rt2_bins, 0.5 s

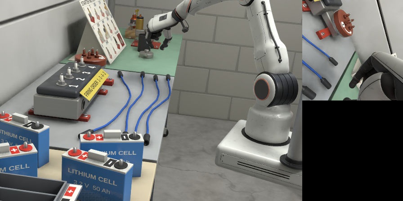R 706 -412 173, 23 -46 -86, 92 39 3, 15, tips 22 40 176, 22 89 177, 9 62 104, -14 57 92, -30 56 84. Base. Camera -115 1384 592, 39 -86 -34, -89 -44 9

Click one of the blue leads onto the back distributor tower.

0 175 124 49 121 132 138 217 128 126 129 127 134 129 128 128 129 128 128 129 128 127 129 128 128 128
